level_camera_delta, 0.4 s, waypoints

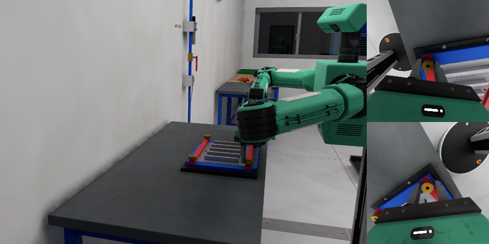R 342 447 1575, 0 100 0, 77 0 -64, 39. L 259 447 1260, -1 100 0, -82 -1 57, 34. Base. Camera 1356, 0 23 97, 100 -1 0

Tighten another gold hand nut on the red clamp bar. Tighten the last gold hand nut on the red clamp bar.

R500499501500586500478 L500500500499586500484 B500500500
